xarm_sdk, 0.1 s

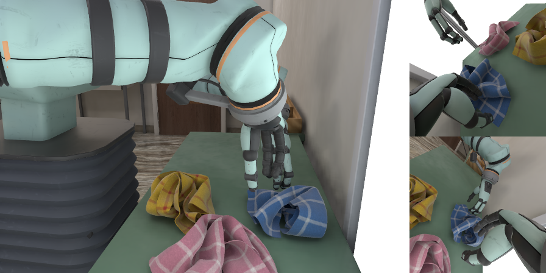R 504 -266 119, 0 0 -100, 43 90 0, 40, tips 13 13 104, 18 66 105, 3 66 105. L 534 -100 42, 0 0 -100, -30 95 0, 36, tips 13 -15 104, 17 -64 105, 3 -64 105. Base. Camera 489 -668 297, -15 95 -29, 99 15 -1
right.set_servo_cartesian([504.5, -265.7, 119.0, 179.9, 0.1, 154.4])
right.set_gripper_position(421)
right.move_thumb(12.7, 13.2, 104.2)
right.move_index(17.7, 65.8, 105.1)
right.move_middle(3.4, 65.7, 104.9)
left.set_servo_cartesian([534.2, -99.7, 41.7, 179.8, 0.1, -162.5])
left.set_gripper_position(382)
left.move_thumb(12.7, -15.0, 104.4)
left.move_index(17.4, -63.5, 105.2)
left.move_middle(3.4, -64.1, 105.0)
base.move(0.0, 0.0, 0.0)

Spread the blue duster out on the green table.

right.set_servo_cartesian([504.5, -265.0, 118.9, 179.8, -0.1, 154.4])
right.set_gripper_position(425)
right.move_thumb(12.0, 12.5, 104.2)
right.move_index(17.0, 66.3, 105.1)
right.move_middle(3.3, 65.4, 104.9)
left.set_servo_cartesian([534.4, -99.9, 41.8, 179.8, 0.0, -162.6])
left.set_gripper_position(385)
left.move_thumb(12.8, -14.9, 104.5)
left.move_index(17.3, -63.6, 105.1)
left.move_middle(3.3, -64.1, 105.1)
base.move(0.0, -0.1, 0.0)
